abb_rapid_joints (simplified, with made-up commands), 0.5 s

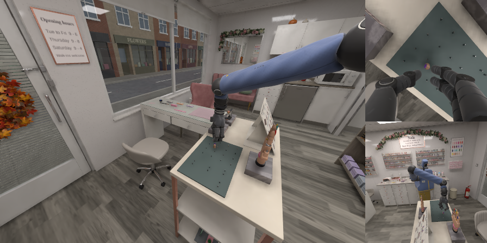R joints 121 6 -127 84 -59 34 -38, 846 51 934, -1 0 -100, -90 -43 1, 21, tips 0 -22 177, 15 21 178, -15 21 178. Torso joints 568. Camera 144 29 1411, 83 30 -47, 34 -94 0
MoveAbsJ [120.9,5.7,-127.5,84.4,-58.9,33.8,-37.6], v10, fine, tool0;
g_MoveTo 20.6;
Set_thumb [0.0,-22.3,176.6];
Set_index [15.2,20.6,177.9];
Set_middle [-15.2,21.0,178.3];
Set_torso [567.6];

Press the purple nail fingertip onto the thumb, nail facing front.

MoveAbsJ [119.7,5.7,-127.4,84.7,-58.5,32.2,-37.1], v40, fine, tool0;
g_MoveTo 20.7;
Set_thumb [0.0,-22.1,177.3];
Set_index [15.2,21.5,178.5];
Set_middle [-15.2,21.4,178.4];
